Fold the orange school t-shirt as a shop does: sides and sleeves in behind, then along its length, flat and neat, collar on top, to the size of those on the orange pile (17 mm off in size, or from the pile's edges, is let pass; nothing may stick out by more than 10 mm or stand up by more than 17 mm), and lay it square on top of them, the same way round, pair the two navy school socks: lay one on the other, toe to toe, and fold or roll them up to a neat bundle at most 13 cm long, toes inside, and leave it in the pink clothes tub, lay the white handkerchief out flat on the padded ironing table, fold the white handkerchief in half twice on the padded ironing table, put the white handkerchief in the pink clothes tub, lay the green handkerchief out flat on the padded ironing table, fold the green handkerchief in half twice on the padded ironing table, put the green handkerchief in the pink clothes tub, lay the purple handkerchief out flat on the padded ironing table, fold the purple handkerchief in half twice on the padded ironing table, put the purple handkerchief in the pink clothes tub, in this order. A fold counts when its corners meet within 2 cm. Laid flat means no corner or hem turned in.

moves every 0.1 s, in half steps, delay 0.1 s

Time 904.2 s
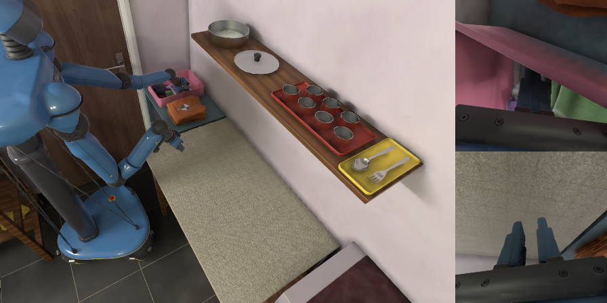C548 R453756481530591529420507560021e384754430 L451780635551581530433559454000e365712564

hold
hold
L498490500
L498480501
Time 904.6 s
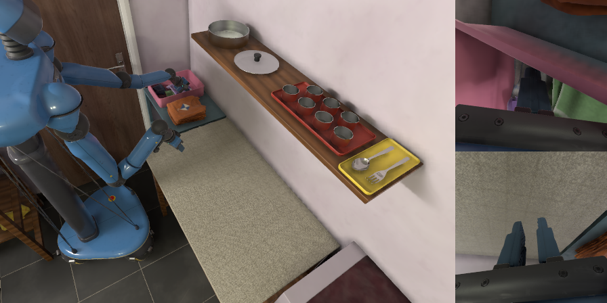C548 R453756481530591529420507560021e384754430 L451779635551581530433559454000e365712564

L496476501
L494474500
L486478499495502497500
L480478497489504493500
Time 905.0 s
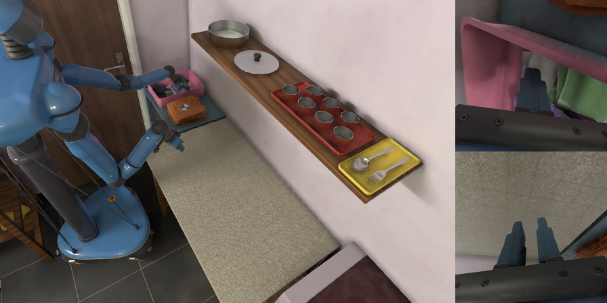C548 R453756481530591529420507560021e384754430 L449774635551581529434559454000e363716563

L476478496488506491500
L477478494488506491500
L476480496487504493500
L481480495487504493500
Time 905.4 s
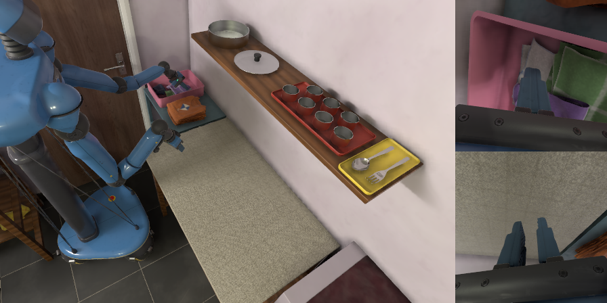C548 R453756481530591529420507560021e384754430 L444769634557579520436559451000e357720563

L488488497
L496496499499502498500
hold
hold
